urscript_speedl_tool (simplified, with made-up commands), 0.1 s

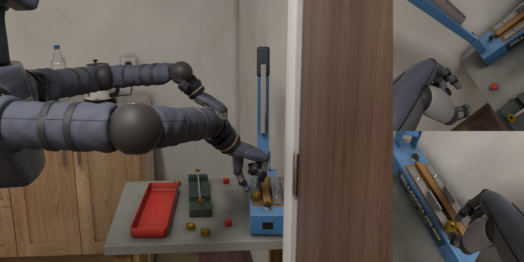R 133 427 1130, 12 99 3, 91 -12 40, 11, tips 15 30 124, 16 65 125, 6 45 62, -10 43 56, -22 42 51. L 50 373 1458, 0 100 0, -99 0 10, 19, tips 15 -23 125, 15 -70 126, 6 -43 74, -10 -41 66, -22 -39 59. Base. Camera 525, -1 24 97, 100 2 0

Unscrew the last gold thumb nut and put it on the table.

right: speedl(in_tool([-0.030, -0.057, -0.023, -0.50, -0.23, 1.31]), a=5)
right: rq_move(216)
right: set_thumb([-0.009, -0.009, 0.010])
right: set_index([-0.011, 0.008, 0.010])
right: set_middle([0.000, 0.000, 0.010])
right: set_ring([0.000, -0.010, 0.040])
right: set_little([0.000, -0.010, 0.010])
left: speedl(in_tool([0.000, 0.000, 0.000, 0.00, 0.00, 0.00]), a=5)
left: rq_move(205)
left: set_thumb([0.000, 0.000, 0.000])
left: set_index([0.000, 0.000, 0.000])
left: set_middle([0.000, 0.000, 0.000])
left: set_ring([0.000, 0.000, 0.000])
left: set_little([0.000, 0.000, 0.000])
set_base([0.000, 0.000, 0.00])
